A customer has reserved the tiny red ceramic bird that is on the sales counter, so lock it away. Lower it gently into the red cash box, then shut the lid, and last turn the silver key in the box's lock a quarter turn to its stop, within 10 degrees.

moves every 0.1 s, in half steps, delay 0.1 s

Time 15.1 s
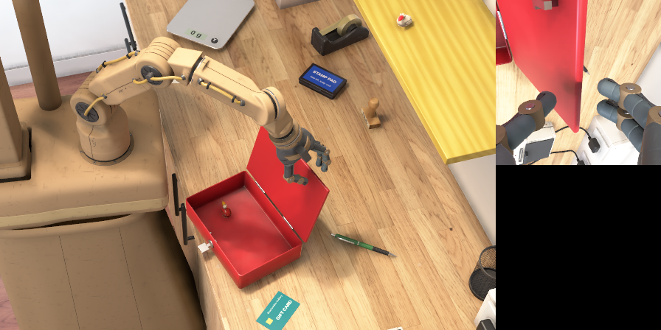C552 R540825505544590505574461555031t500476621i510521623m490521622e467769524

R500508497t500498501i500501501m500502501
R498526496499498501500t500508498i500493499m500494499
R491526495493500502500t500502500i500498500m500498500
R478506491487504499500t500505499i500496499m500496499
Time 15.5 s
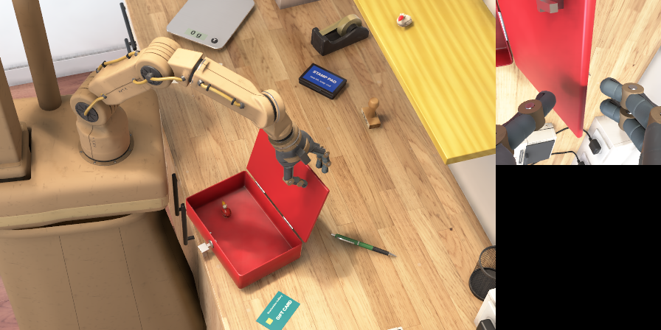C552 R540828505544590504574461556032t500476622i510522623m490522623e467769524

R468490487484510496500t500514496i500489497m500489497
R461486480480514495500t500502500i500498500m500498500
R460490476479516494500t500497502i500503501m500502501
R458500474478518491500t500492503i500506502
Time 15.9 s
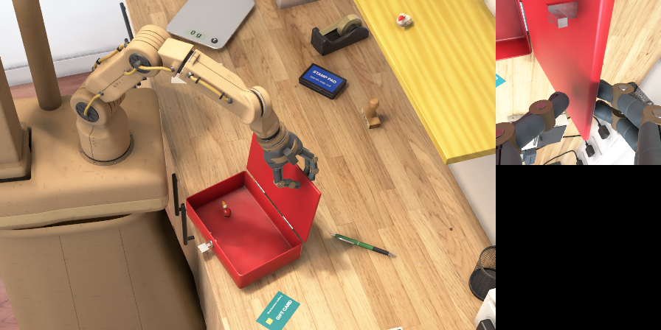C552 R533827501546588491576466555014t500487619i510514621m490515621e460763528

R458510474480518489500m500503501
R457514473481518488500
R455520472485516486500
R457524470491514486500
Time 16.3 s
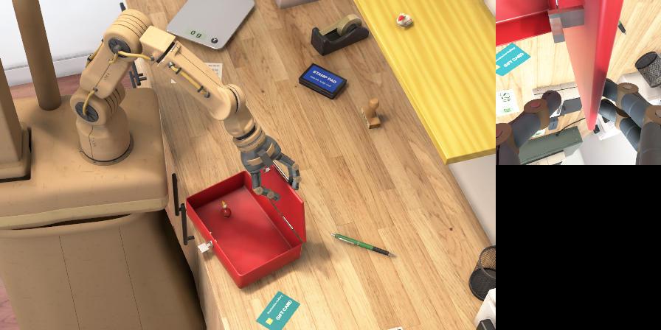C552 R524828495551581471580467550027t500479622i510520623m490520623e452758531

R462524476497510486500
R471520484501504490500
R478516485501502493500
R483518484504502493500
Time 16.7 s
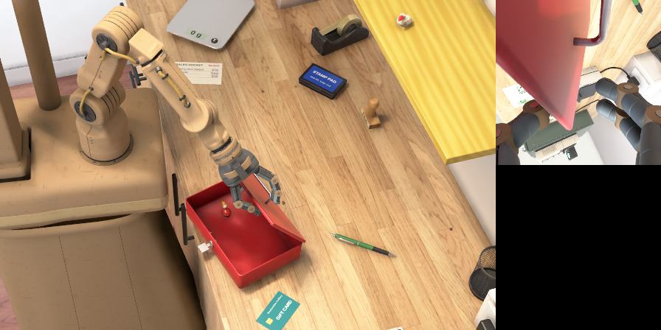C552 R516833491557574465580460546028t500478623i510520623m490520623e448757531

R478526479510498493500
R468538473520494491500
R462550473529490492500
R465552476531486493500
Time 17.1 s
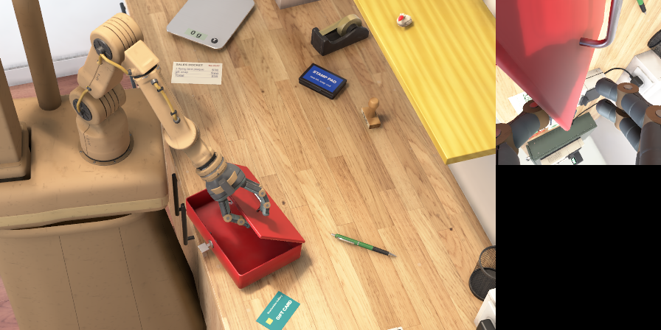C552 R510839486562573472576452544028t500478623i510520623m490520623e448758526

R472550480528484496500t500501499
R481544485525486499500
R488540489520486499500
R491538492516488501500t500501500
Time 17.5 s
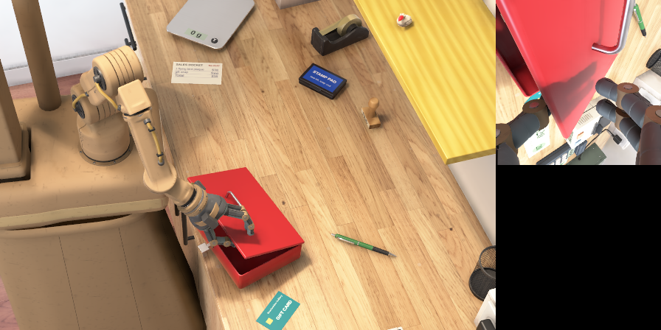C552 R504849482567574496569440539027t500478622i510520623m490520623e449765512

R491534492514488502500
R488528489513486504500
R487520488513488504500
R485512486510490504500
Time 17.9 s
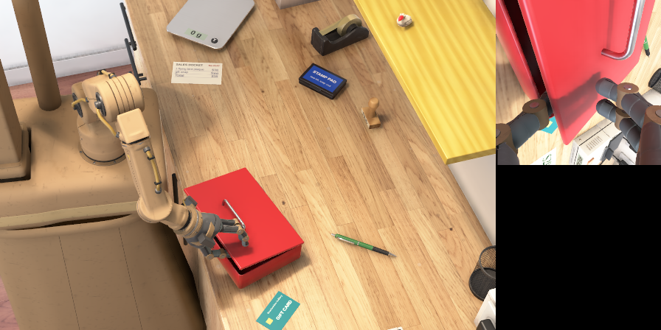C552 R501857481566575511566436539027t500479622i510520623m490520623e450772503

R483508486510490501500t500502500
R476508488513490495500
R466512493517490488500t500501500
R455520501521490481500t500499500
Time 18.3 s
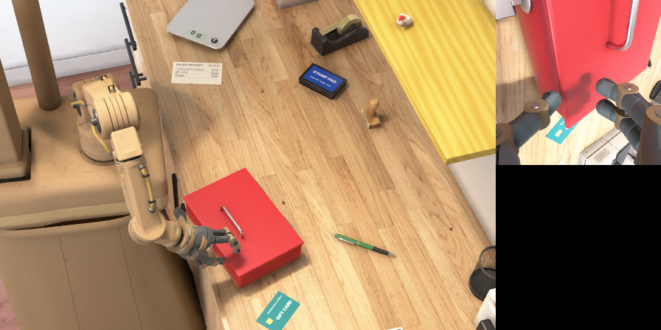C552 R496859478564573523563432538026t500480622i510520623m490520623e448777497

R451530511522490477500
R451540523522490477500
R461544529519492480500
R476538532516492483500
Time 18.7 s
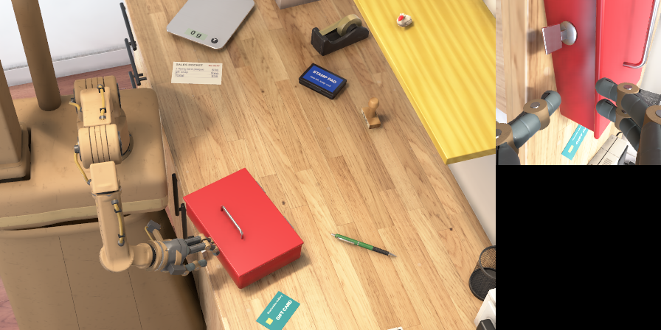C552 R486865481573556539548417530027t500479622i510520623m490520623e440789488

R487528529514494485500
R493514516
R499504504501498499500
R503500500
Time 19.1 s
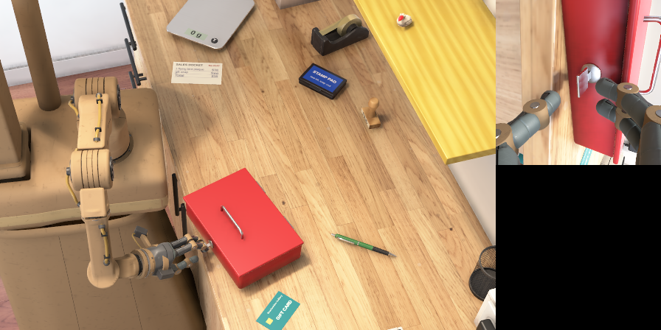C552 R482871486577544547537410523027t500479622i510520623m490520623e436799485

hold
R504500504t500505500i500496500m500495500
R506502514i500495500
R509504520t500505500i500495500m500495500
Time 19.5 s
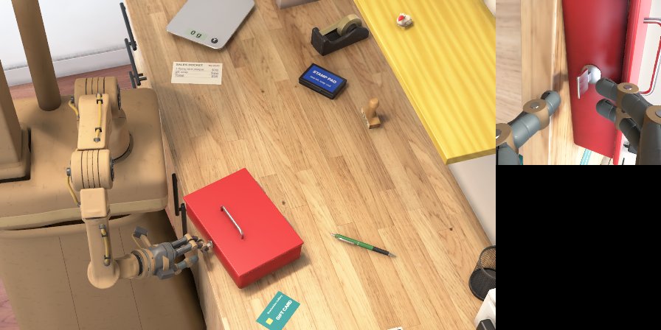C552 R482871487576544548537410523026t500479622i510519623m490520623e436799485

R509504517t500505500i500495500m500495500
R506502511t500505500i500495500m500495500
Rt500505500i500495500m500495500
Rt500505500i500495500m500495500
